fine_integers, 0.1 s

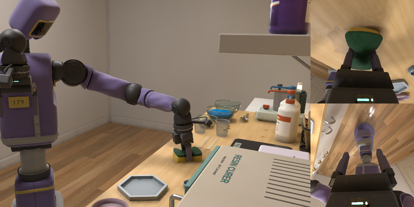R 354 3 235, 0 0 -100, 0 -100 0, 68. L 276 530 20, 0 17 -99, 100 -9 -2, 40. Camera 1178 90 438, -92 32 -23, 33 94 2
35431,260,23466,31387,-12,-43,6800,27600,53034,1953,-22247,-20313,-1701,4013

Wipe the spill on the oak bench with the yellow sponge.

35462,253,23480,31392,-18,-56,6800,25245,53417,1696,-22310,-20345,-1840,3734
